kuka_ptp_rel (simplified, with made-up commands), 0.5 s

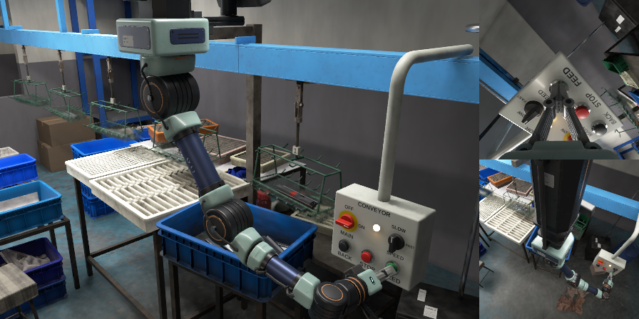R joints 82 27 49 89 -78 -152, 295 -494 328, 100 -6 -7, -1 65 -76, 0. Torso joints 476. Base. Camera -582 -918 942, 63 71 -33, 75 -67 0

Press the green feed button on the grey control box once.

PTP_REL {A1 2.90, A2 -0.76, A3 1.11, A4 -0.69, A5 -2.97, A6 0.32}
GRIP(40.0)
SET_base({forward 0.3, left -0.1, turn_left 0.07})
